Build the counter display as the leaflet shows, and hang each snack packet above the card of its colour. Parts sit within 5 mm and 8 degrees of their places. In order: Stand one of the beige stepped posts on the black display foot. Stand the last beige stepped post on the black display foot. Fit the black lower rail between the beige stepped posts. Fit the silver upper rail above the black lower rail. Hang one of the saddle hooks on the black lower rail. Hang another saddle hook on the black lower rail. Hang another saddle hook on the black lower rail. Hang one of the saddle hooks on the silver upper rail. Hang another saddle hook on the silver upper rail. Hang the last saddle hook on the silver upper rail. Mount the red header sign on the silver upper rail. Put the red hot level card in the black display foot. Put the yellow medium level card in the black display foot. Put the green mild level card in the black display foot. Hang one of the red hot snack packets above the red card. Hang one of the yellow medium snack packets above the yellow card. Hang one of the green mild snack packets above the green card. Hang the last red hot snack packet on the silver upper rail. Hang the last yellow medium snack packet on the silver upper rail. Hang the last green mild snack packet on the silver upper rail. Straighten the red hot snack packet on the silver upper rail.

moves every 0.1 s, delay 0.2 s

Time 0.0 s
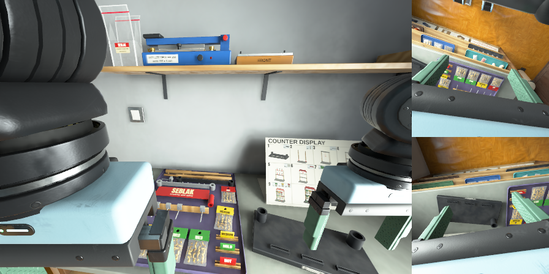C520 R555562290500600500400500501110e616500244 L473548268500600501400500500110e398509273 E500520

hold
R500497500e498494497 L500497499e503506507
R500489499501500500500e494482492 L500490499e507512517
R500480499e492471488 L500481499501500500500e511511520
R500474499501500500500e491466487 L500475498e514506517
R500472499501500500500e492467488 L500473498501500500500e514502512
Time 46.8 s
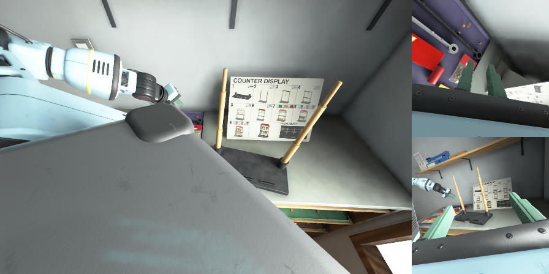C547 R618570214472481594596500528101e569600125 L467600390532575558577444531024e391522324 E550547

L491513514490485500500
L491514513489485501500
L491514513489485501500
L491515513489485501500
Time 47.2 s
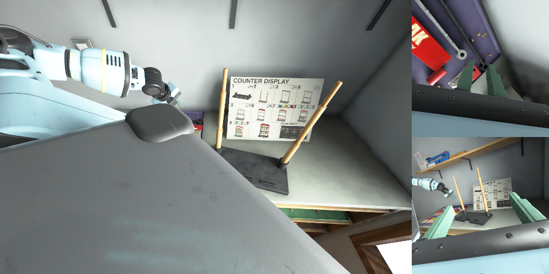C547 R618570214472481594596500528101e569600125 L463606397519584550567452556024e394527330 E550547

L492516512489485500500
L493516511489485500500
L492516510489485500500
L493517510488485500500
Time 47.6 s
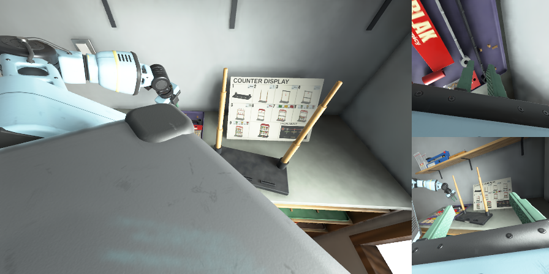C547 R618570214472481594596500528101e569600125 L459613402508592538552464578024e399535336 E550547

L493518509488485500500
L494519508489485500500
L494520507489485499500
L495520506489486499500
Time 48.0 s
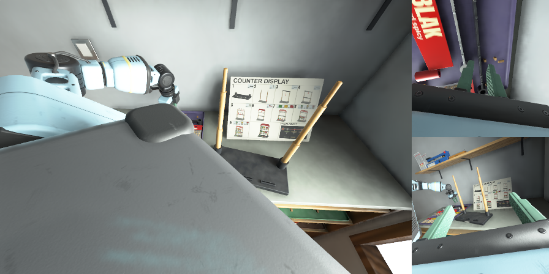C548 R618570214472481594596500528101e569600125 L456621407502598521532480593024e404544341 E550547

L495519505490486498500
L497515503491488498500
L498511502494492499500
L499506501497496500500
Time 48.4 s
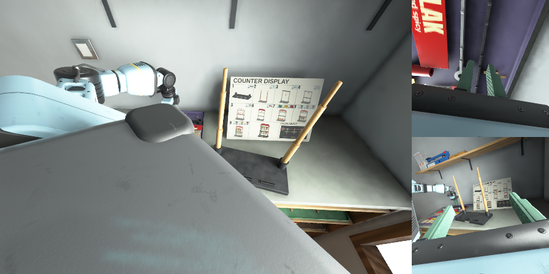C548 R618570214472481594596500528101e569600125 L454628409502600507513493599024e410553345 E550547

L499502500
hold
L500500500500500500500
hold
L500502500
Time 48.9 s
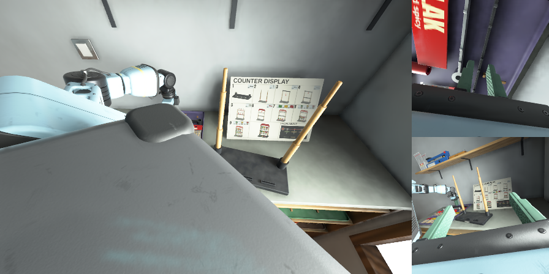C547 R618570214472481594596500528101e569600125 L454631410502600500506500600024e413557347 E550547

L501505501
L502508501
L503511500
L503513500
L501512500
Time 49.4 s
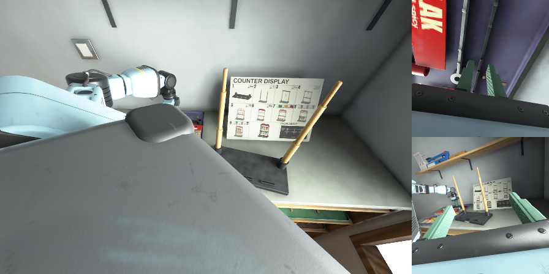C547 R618570214472481594596500528101e569600125 L454633410502600500506500600024e414558347 E550547

L500510500
L500509499
L500508500500500501500
L500506500
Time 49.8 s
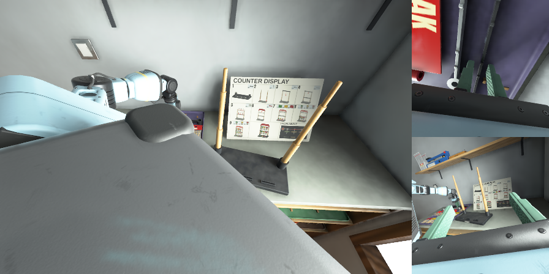C547 R618570214472481594596500528101e569600125 L455638410502600500505500600024e416561347 E550547

hold
L500501500
L500500500500500500476
hold
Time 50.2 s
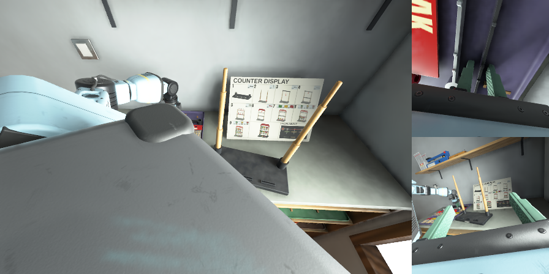C548 R618570214472481594596500528101e569600125 L455641410502600500505500600024e417562347 E550547

hold
hold
hold
hold
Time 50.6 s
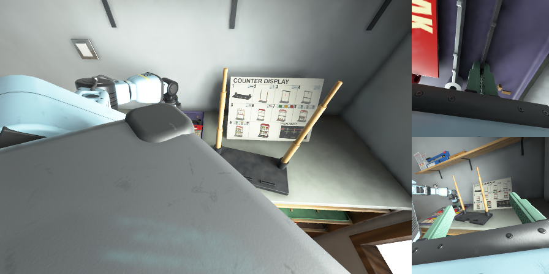C547 R618570214472481594596500528101e569600125 L455641410502600500505500600005e417562347 E550547

L500497500
L500492500
L500485501
L501481501
L504476500
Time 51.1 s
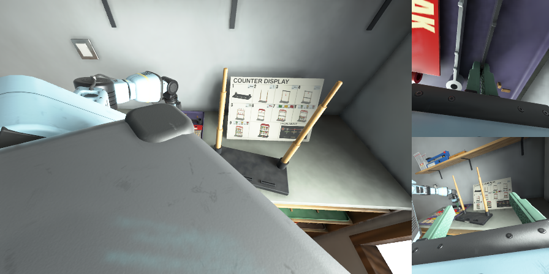C548 R618570214472481594596500528101e569600125 L455639410501600500506500600005e416561347 E550547

L509474499
L518475499
L527480499
L534485498
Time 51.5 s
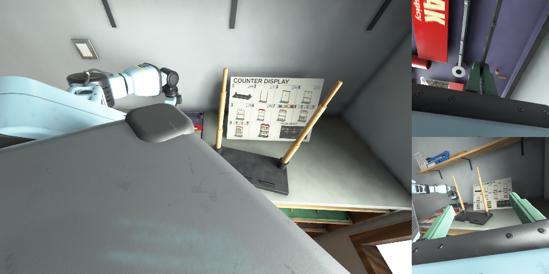C547 R618570214472481594596500528101e570600125 L458628410501600500505500600005e415558347 E550547

L535489498
L528493499
L518495500
L508497500500500499500
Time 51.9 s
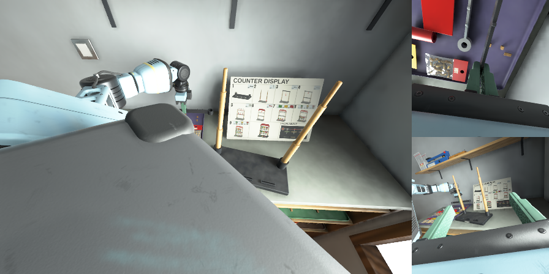C548 R618570214472481594596500528101e569600125 L472622409501600500506500600005e421561350 E550547

hold
hold
hold
hold
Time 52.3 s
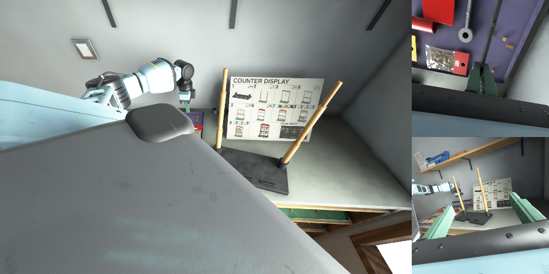C547 R618570214472481594596500528101e570600125 L475621409502600500506500600005e424562351 E550547

B497497503
B493490508
L500498498 B489483513
B485477517
B482473521
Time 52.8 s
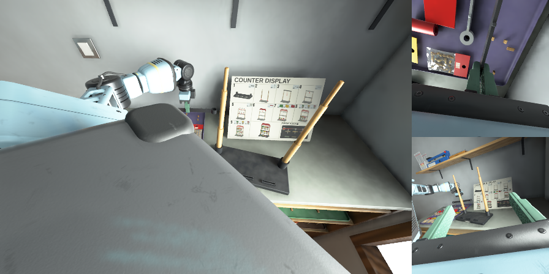C548 R618569214472481594596500528101e570600123 L475622409502600499506500600005e424562349 E550547

B479469524
B478467526
B477466527
B478467526
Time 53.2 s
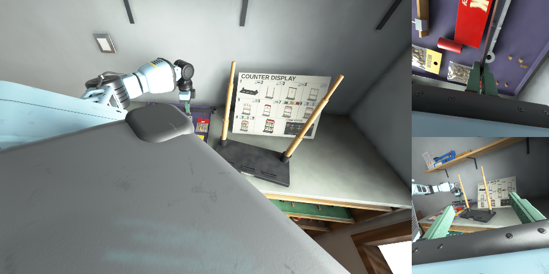C548 R618570214472481594596500528101e570600124 L475621409502600500506500600005e424562350 E550547

B480469525
B482472522
B485477518
B488483513
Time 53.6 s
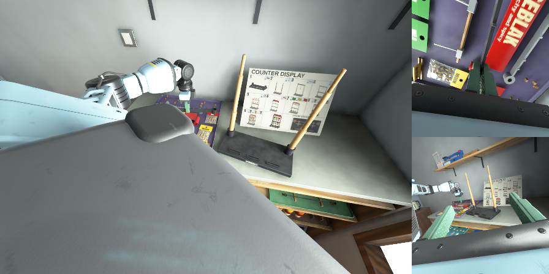C547 R618570215472480594596500528101e570600125 L475621409502600500506500600005e424562351 E550547

B492489509
hold
hold
hold
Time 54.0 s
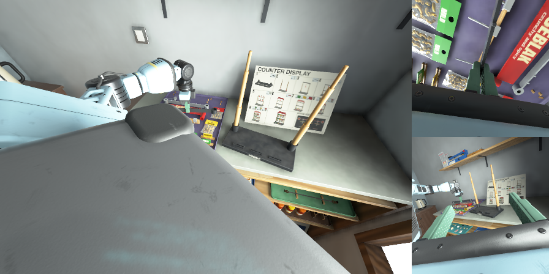C547 R618570215472480594596500528101e569600125 L475621409502600500506500600005e424562351 E550547

hold
hold
hold
hold
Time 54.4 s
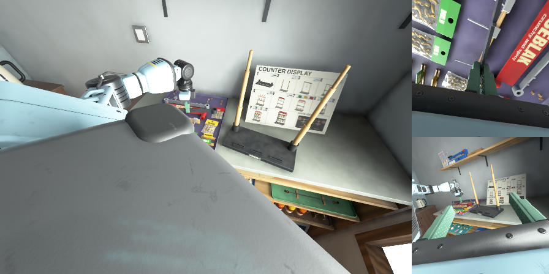C548 R618570214472481594596500528101e569600124 L475621409502600500506500600005e424562350 E550547

hold
L504495495501501500500
L509488488501503500500
L515480480502505499500
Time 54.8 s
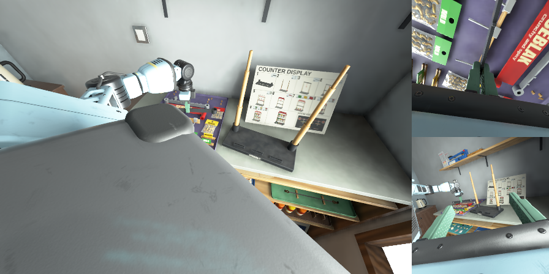C548 R618570214472481594596500528101e569600125 L475621409502600500506500600005e424562351 E550547

L522473475502506499500
L526468473502507499500
L530466473502507499500
L533464475502506499500
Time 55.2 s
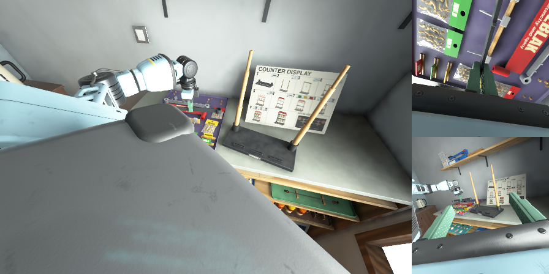C548 R618570214472481594596500528101e569600125 L480615402503600503511497599005e421559350 E550547

L534464477502506499500
L534464479502506499500
L535464480502506499500
L536464481502506499500e532497510
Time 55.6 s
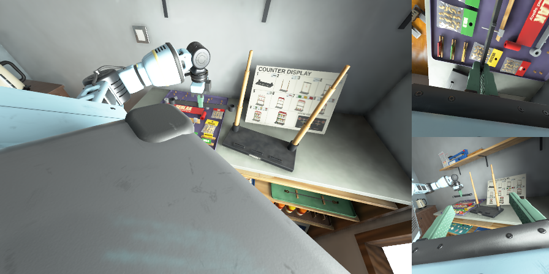C547 R618570214472481594596500528101e569600125 L495598390504600506522493597005e425558352 E550547

L536464482502505499500e533488510
L537464484502505499500e533480509
L538463485502506499500e533474507
L538464486502506499500e534470505
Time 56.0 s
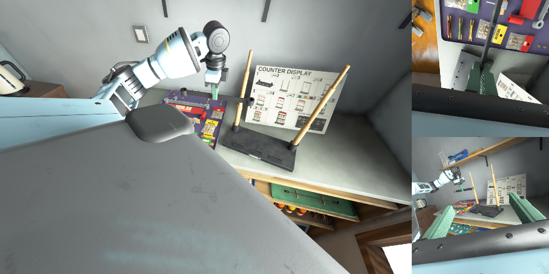C548 R618570214472481594596500528101e569600124 L510582381506599509530489595005e438557356 E550547

L539465487502506499500e533467502
L539466488502506499500e534465499
L540465489502506499500e534463496
L541467491502505499500e536461492
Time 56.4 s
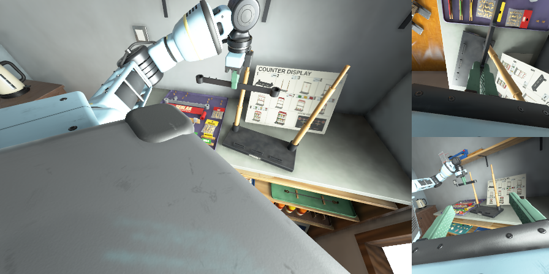C548 R618570214472481594596500528101e569600125 L527566375508599512538486591005e453544358 E550547

L542468493502504499500e537462488
L542467495e542468485
L543472498501501500500e547478482
L542478503e548482478
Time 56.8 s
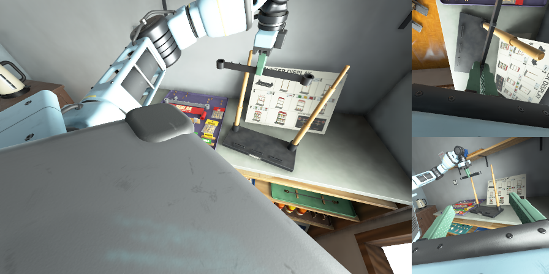C548 R619570215472481594596500528101e570600125 L545551371510599514545483588005e469527355 E550547

L539482506
L531488507
L522495507500500500500
L511497505
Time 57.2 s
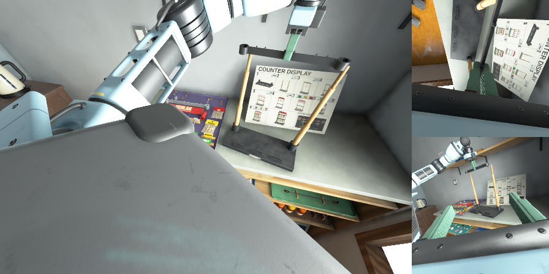C548 R619570215472481594596500528101e570600125 L563540372510599514546483587005e490518345 E550547

L503499502
hold
hold
hold
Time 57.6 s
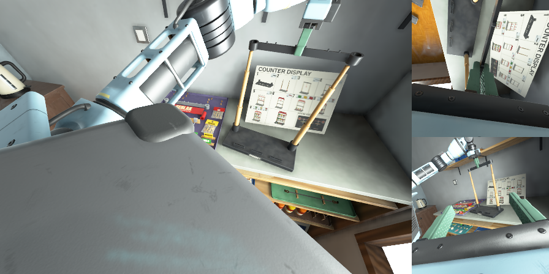C547 R619570215472481594596500528101e570600125 L569539374510599514546483587005e499517339 E550547

hold
hold
L501500500
hold
hold
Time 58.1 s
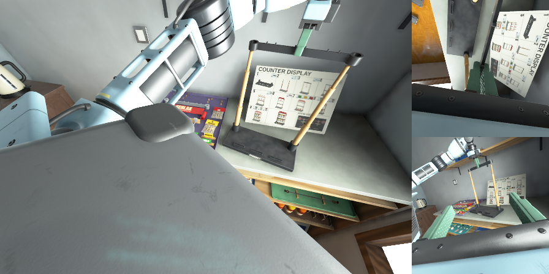C547 R619570215472481594596500528101e570600125 L569539374510599514546483587005e499517340 E550547

hold
L499501499501500500500
L499502499502499500500
L499503499
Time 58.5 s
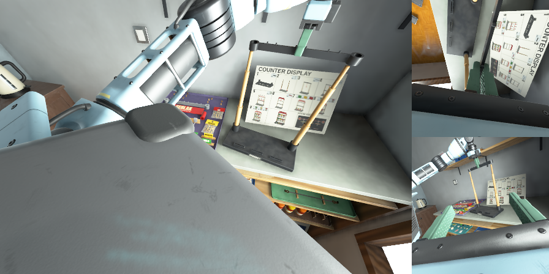C547 R619570215472481594596500528101e570600125 L569539374510599514546483587005e499517339 E550547

L499505499
L499508500
L500511500
L500516499
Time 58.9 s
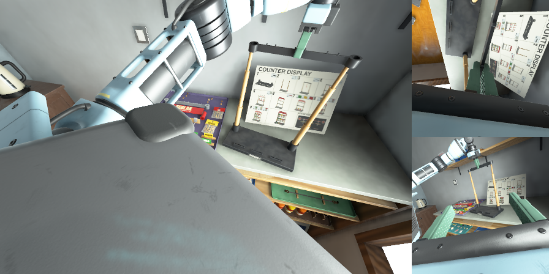C547 R619570215472481594596500528101e570600125 L569540373510598516545481587005e498518341 E550547

L500520499
L499522500
L499521500
L500518500
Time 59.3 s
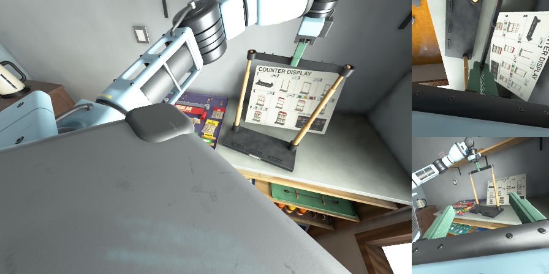C547 R619570215472481594596500528101e570600125 L569546373510598516545481587005e495522344 E550547

L500514499
L500507499
hold
L500499500
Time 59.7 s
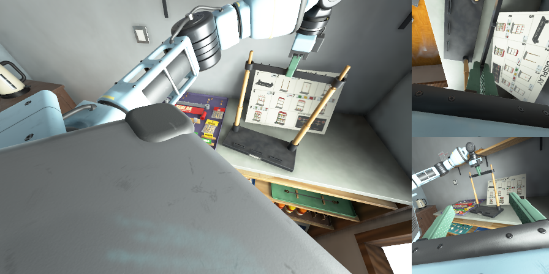C548 R619570215472481594596500528101e570600125 L569556373510598516545482587005e493527346 E550547

hold
L500500500
L500501499
L500503499501501500500
L500504499e498499502
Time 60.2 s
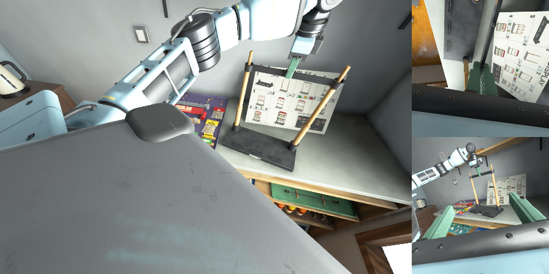C547 R619570215472481594596500528101e570600125 L569556373510598516545482587005e493527347 E550547

L500505499e499499501
L500505499499500501500e500501500
L500507500498500501500
L500508501496500502500
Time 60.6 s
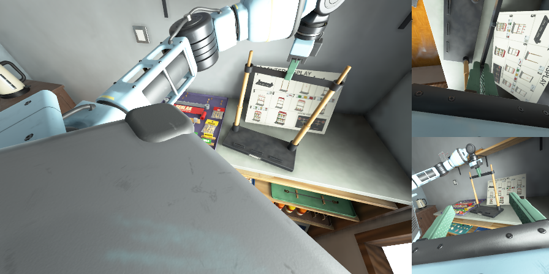C547 R619570215472481594596500528101e570600125 L569558373510598516546481587005e492527347 E550547

L501508501494500503500
L501503501493500503500
L500501500493500504500
L500501499494500504500
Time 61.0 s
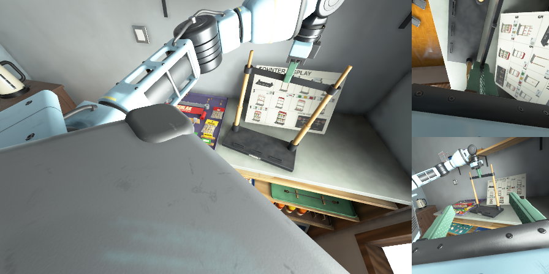C548 R618570214472481594596500528101e569600124 L569560373507599511546487588005e494528346 E550547

L500501499495500502500
L500501500
hold
L500500500500500501500
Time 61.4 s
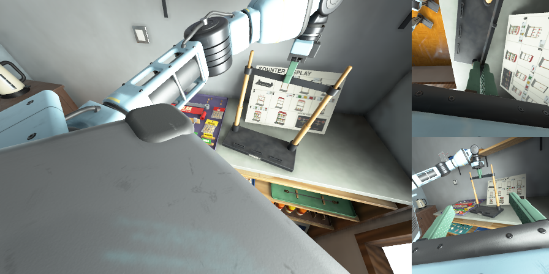C547 R618570214472481594596500528101e569600125 L569561373502600501547498588005e500528342 E550547

hold
hold
L500507500
L499515500500500499500
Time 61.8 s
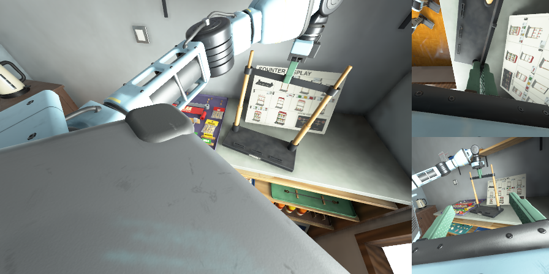C547 R618570214472481594596500528101e569600125 L569561373501600501547499588005e501528342 E550547

L499524500
L500528501
L500532500499500499500
L499532500
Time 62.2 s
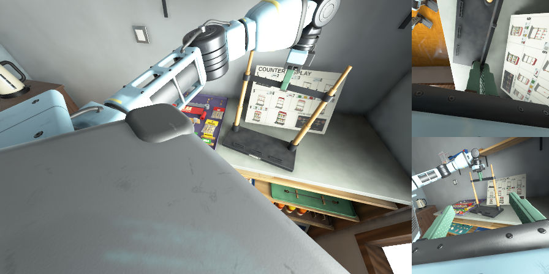C548 R618570214472481594596500528101e570600124 L569569373502600501547498588005e499531344 E550547

L499532500e492514506
L500532500500500499500e494513505
L500532500499500499500e494516503
L500531500499500499500e495516502
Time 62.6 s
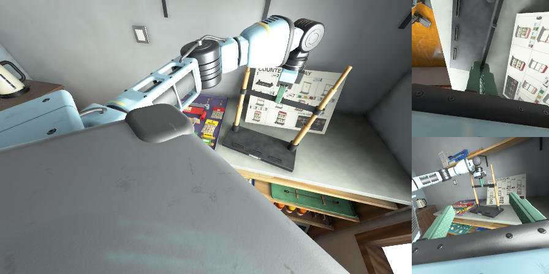C548 R618570214472481594596500528101e569600124 L569583373503600500546499589005e496539347 E550547

L499526500500500499500
L499519499
L500511499
L500506499
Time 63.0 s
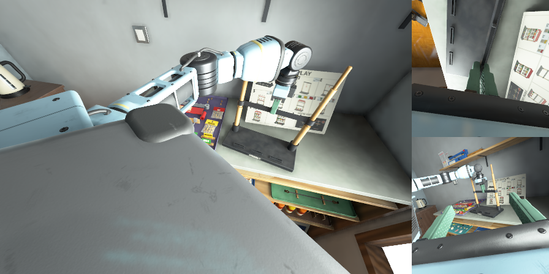C548 R618570214472481594596500528101e569600124 L569596373505600499546498589005e494545348 E550547

hold
hold
L500502500499501500516
hold
L500501499500500500500
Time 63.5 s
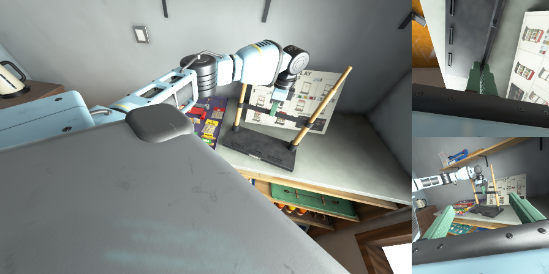C547 R618570214472481594596500528101e569600125 L569598373505600500546498589005e494547349 E550547

hold
L500497500
L500493501
L500487500
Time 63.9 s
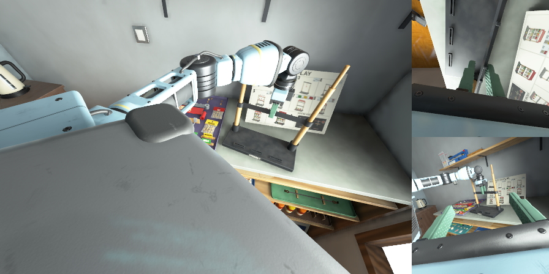C548 R618570214472481594596500528101e569600125 L569598373505600499546499589021e493547349 E550547

L499480500
L496476496
L490476489
L481479481500499499500
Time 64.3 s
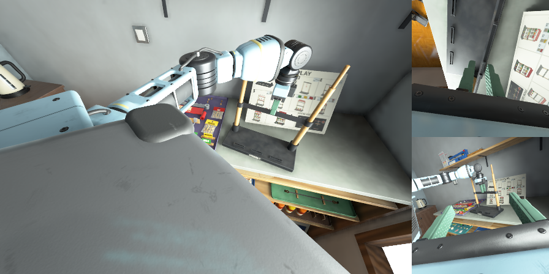C548 R618570214472481594596500528101e569600125 L568593373505600499546498589021e493545349 E550547

L472484474499498499500e463493515
L465489471499497498500e457495514
L460495472499497498500e454500512
L456502478498497498500e452504510
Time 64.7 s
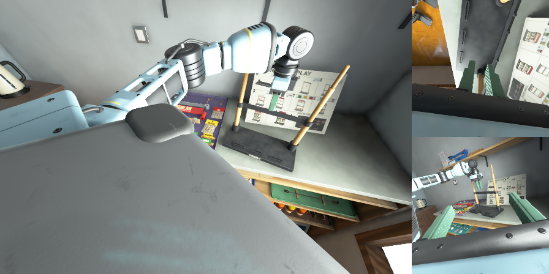C547 R618570214472481594596500528101e569600124 L560584365506600499545498589021e482541353 E550547

L454512485498497499500e451508508
L454517495498497499500
L455522505498498499500
L458525514499498498500
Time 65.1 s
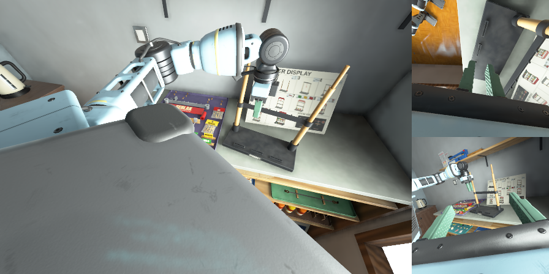C547 R618570214473481594596500528101e569600125 L542585355509600499541497591021e461543358 E550547

L462528522499497498500
L467528528499497499500
L471528532499498499500
L474527536499498499500
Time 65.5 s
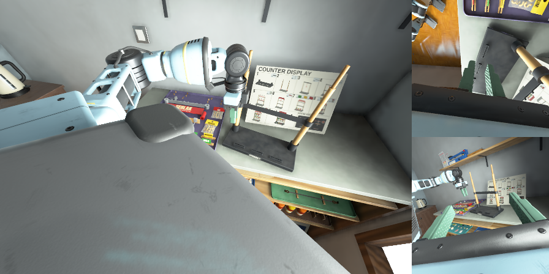C547 R618570214472481594596500528101e570600125 L526594359512599498538498592021e441547357 E550547

L476525539499498499500
L479523542500498499500e493502498
L482521544500498499500
L485519545500498499500
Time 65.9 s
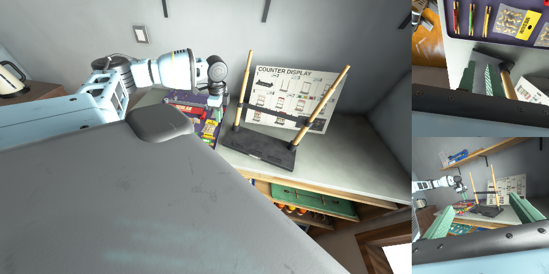C547 R618570214472481594596500528101e569600125 L513606374514599496535499594021e431551355 E550547

L487518544500499499500
L491513537500499499500
L494508526
L498504515
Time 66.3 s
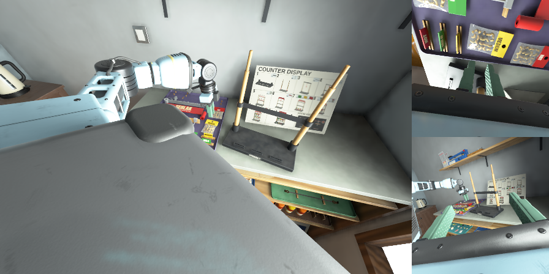C547 R618570214472481594596500528101e569600125 L505616396516599496532499595021e433553355 E550547

hold
hold
hold
hold
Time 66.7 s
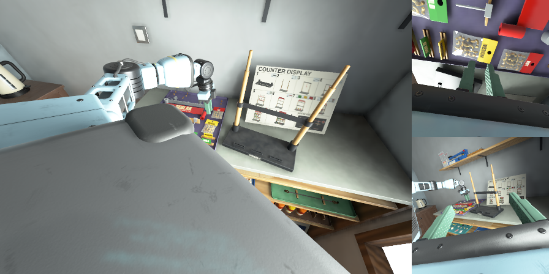C547 R618570214472481594596500528101e569600125 L504618403516599496531499595021e437554356 E550547

B501502500
L500500500 B503506500
B505513500
B508519500
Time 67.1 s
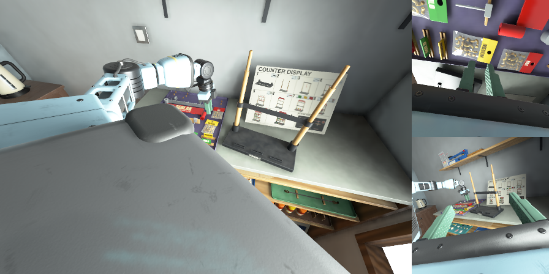C547 R618570214472481594596500528101e569600125 L504618403516599496531498595021e437554356 E550547

B510525500
B512529500
B514532500
B514534500
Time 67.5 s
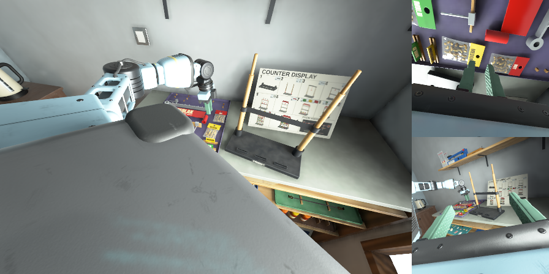C547 R618570214472481594596500528101e570600123 L504618403516599496531498595021e437554354 E550547

B514534500
B514532500
B512529500
B510525500
